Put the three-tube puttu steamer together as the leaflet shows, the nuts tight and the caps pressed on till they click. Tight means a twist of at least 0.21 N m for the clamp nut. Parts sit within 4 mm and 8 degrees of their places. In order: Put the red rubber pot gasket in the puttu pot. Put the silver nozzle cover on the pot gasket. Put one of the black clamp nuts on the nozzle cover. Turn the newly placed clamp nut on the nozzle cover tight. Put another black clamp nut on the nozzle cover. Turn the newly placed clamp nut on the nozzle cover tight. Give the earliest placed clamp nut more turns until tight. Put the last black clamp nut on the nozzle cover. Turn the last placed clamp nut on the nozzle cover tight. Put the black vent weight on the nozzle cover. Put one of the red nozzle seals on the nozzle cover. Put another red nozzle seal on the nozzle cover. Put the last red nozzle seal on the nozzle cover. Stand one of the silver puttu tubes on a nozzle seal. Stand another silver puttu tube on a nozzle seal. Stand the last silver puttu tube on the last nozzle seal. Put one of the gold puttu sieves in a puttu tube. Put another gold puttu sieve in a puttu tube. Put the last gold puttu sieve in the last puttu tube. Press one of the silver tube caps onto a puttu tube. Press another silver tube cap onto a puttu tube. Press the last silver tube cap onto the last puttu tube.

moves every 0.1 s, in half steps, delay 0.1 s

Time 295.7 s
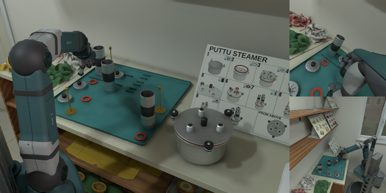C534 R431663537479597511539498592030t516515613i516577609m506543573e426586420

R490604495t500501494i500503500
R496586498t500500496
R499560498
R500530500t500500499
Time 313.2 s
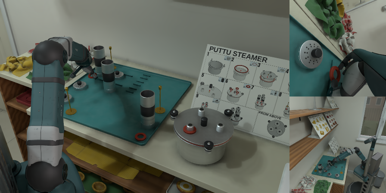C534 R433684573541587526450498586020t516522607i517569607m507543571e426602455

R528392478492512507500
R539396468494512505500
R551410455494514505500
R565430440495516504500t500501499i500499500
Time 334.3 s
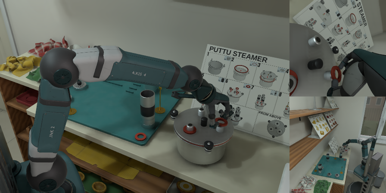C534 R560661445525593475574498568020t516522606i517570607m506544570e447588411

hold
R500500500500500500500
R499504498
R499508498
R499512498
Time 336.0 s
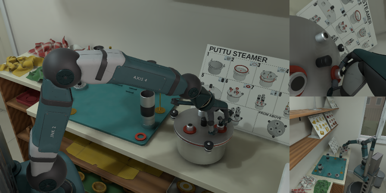C534 R560668445525593474574498568021t516522606i517572608m506544570e448589411

R500500500t500501500
Rt500501500i500499500
Rt500499500i500501500
Rt499497500i499503500
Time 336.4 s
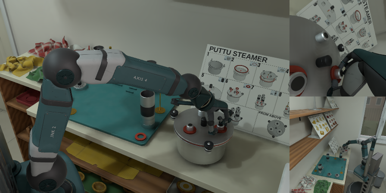C534 R560668445525593474574498568021t516522606i517572608m506544570e448589411

Rt498496500i499504499
Rt500497500i500504500
Rm500500502
Rt501499500i500501500m500500503
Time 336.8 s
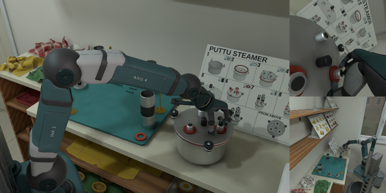C534 R560668445525593474574498568027t515518606i516576608m506544570e448589411

R500498500m500500503
R500486500m500500502
R500472500
R500468500
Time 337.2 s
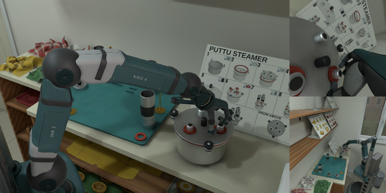C534 R560666445525593474574498568028t516517606i516577608m506544574e448589411

R500472500
R500484500
hold
hold
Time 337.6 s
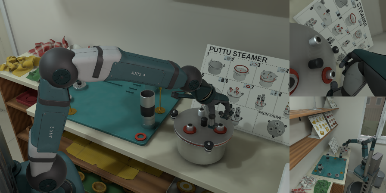C534 R560661445525593475574498568028t516517606i516577608m506544574e446588411

hold
R481488509501500502500t501512500i501488500
R459478520504500505500
R434470531508500506500i501489500
R417474539509500508500t501504500
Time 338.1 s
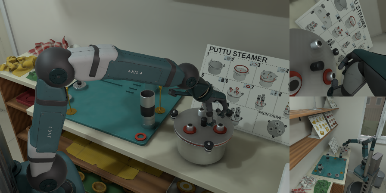C534 R556659447524594476574498568015t517526607i517568608m506544574e443587410

R409478542508498509500t501502500
R405482543509498511500t499494500
R404490545509498511500t499495499i500498499m500500499
R402500546512498511500t500499500i500499500m500500501
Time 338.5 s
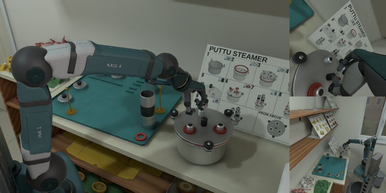C534 R538654455519596482573498568010t517529607i518563608m506544574e430585407

R404516545513500512500t500503500i500499500m500500499
R408532541512504514500m500500498
R414548536513506515500t501503500i500501500m500500501
R423564533515508514500t500501499i500499499m500500501
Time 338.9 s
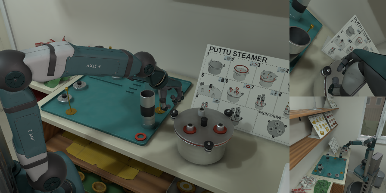C534 R518657463512599490573498568010t517528606i518562608m506544573e420585401

R432578528515510514500t501502500i500501500m500500502
R439586522513510512500t500501500
R446588518515512511500
R454584514514512509500
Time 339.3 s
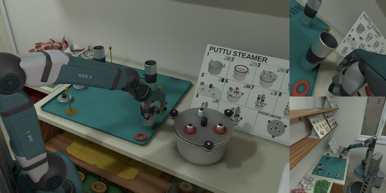C534 R503673469503600500578498563008t518530606i518563608m506543574e418585399

R464570510509508508500
R473550508508506506500
R484526506
R494508502
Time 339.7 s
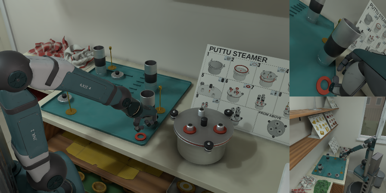C534 R496686471498600507582498557008t518531606i518563608m506544574e421585401

hold
hold
R498516501499498498500
R500532503497496497500
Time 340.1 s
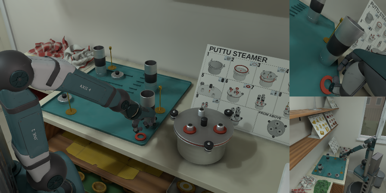C534 R495688471497600508582498557008t518531606i518563608m506544574e421585401

R500540503499496498500
R500538500
R499524498
hold
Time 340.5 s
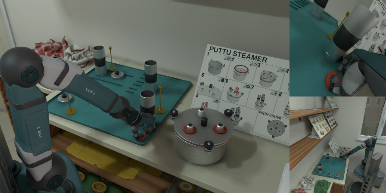C534 R495696472498600507581497558008t518531606i518563608m506544574e426585405

hold
Rt500504500i500495500
R500504500500500500500
Ri500495500
Rt500503500i500495500
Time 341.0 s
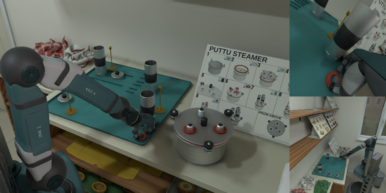C534 R495696472498600507581498558006t517532606i518561608m506544574e426585406

Ri500495500
Rt500503501i500495500
Rt500499500i500499499
Rt501501499i501498498m500500499
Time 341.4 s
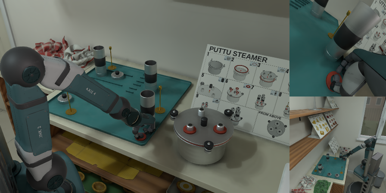C534 R495696472497600507581498558000t517535607i519555608m506544574e426585406

Rt501502498i501497498m500500497
R500492500
R500482500t500503499i500496499m500500497
R502478499t500504499i500496499m500500497
R502480499m500500497
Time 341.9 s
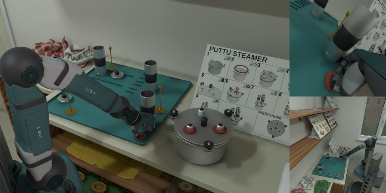C534 R495695472498600507581498558000t518535606i519554607m506544571e425585405

R500488500m500500497
Rt501505498i501496498m500500497
R500500500m500500497
Ri501495498m500500497
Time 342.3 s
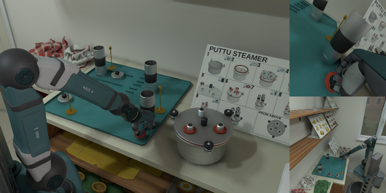C534 R495692472498600507581498558000t518535606i519554608m507544567e423585403

R502494499m500500497
R508472493500502500500m500501498
R514444488500504500500i501495497m500501498
R515416487498506501500t501506497
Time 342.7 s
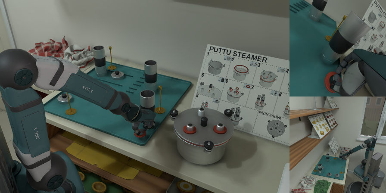C534 R495691472498600507581498558000t518535607i519553608m507544564e422585402

R515398490497506503500
R503390500497500505500
R485394513494494508500t500507496
R459410536492486512500
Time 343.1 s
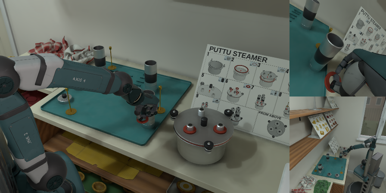C534 R497670470496600506583500556000t518535607i519553608m507545563e414586396

R440434556491480514500i501494496
R428474566495474507500
R423518570503470497500
R432560565509472492500
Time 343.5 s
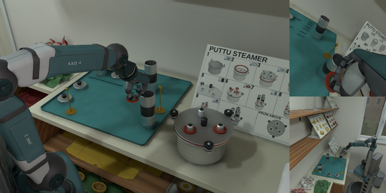C534 R489656477489599500577508564000t518535606i520553608m507545563e414586393

R445586556512478489500
R463604543510484494500
R478612533507490496500
R491612524
